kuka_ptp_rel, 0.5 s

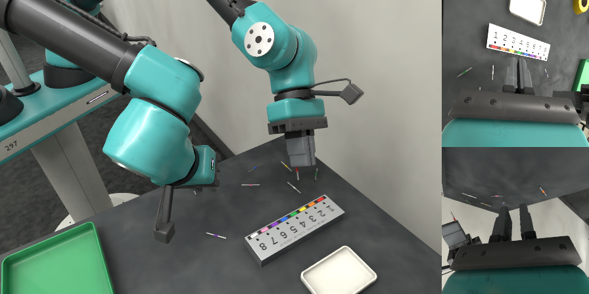R joints -9 57 71 16 52 64, 741 -68 78, -1 54 -84, -90 -37 -22, 17. L joints -11 64 55 12 34 -21, 875 43 103, 43 -49 -76, -40 -85 33, 2. Camera 995 -351 467, -46 62 -64, 83 56 -6

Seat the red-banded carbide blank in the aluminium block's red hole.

R: PTP_REL {A1 0.38, A2 -1.29, A3 3.39, A4 0.45, A5 -1.95, A6 -1.09}
L: PTP_REL {A1 -1.83, A2 9.34, A3 -12.98, A4 -24.65, A5 6.88, A6 11.04}
L: GRIP(0.5)
